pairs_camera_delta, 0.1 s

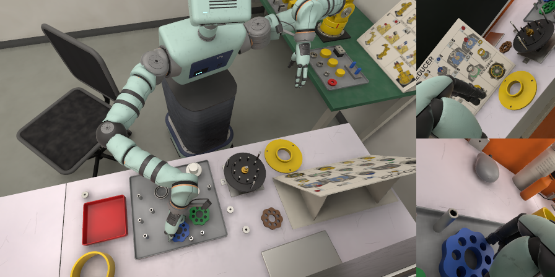R -108 306 765, -1 51 86, -51 74 -44, 51, tips 13 -6 104, 13 79 107, 5 36 62. L 311 -230 820, -1 51 86, -12 -86 50, 81, tips 13 10 103, 18 -89 104, 3 -90 105. Base. Camera 832, 1 -50 -86

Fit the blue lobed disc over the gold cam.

R: position x=+0 y=+0 z=+0 grip=-6 thumb thumb_x=+0 thumb_y=+5 thumb_z=+0 index index_x=+0 index_y=+2 index_z=-1 middle middle_x=+0 middle_y=+0 middle_z=+0 | L: position x=+0 y=+0 z=+0
